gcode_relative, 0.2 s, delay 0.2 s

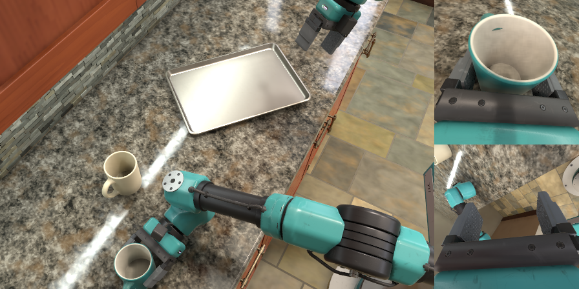R 581 -228 288, 35 33 -88, -69 -55 -48, 82. L 879 295 47, 49 83 -25, 86 -51 1, 78. Camera 654 508 914, 12 -55 -83, -98 -22 0

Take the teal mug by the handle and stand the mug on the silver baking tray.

T1 G91 G1 X3.1 Y3.8 Z0.0 A-1.1 B-1.2 C3.5 S79.4
T2 G91 G1 X-1.6 Y-2.8 Z25.6 A-0.6 B0.5 C-4.0 S67.7
